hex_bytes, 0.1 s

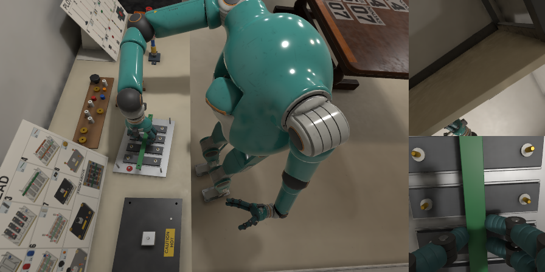R -149 728 385, 5 100 0, 100 -5 -6, 13, tips 0 -15 145, 12 15 146, -12 15 146. L 246 934 147, -98 -14 -11, 17 -58 -79, 126, tips 0 75 145, 12 -74 147, -12 -74 147. Base. Camera 1544, 10 86 49, 99 -12 0

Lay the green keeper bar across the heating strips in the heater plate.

7FE80E81A80E818801FF6800800800800800800800800800800800800800800800000800800800800800800800800800800800800
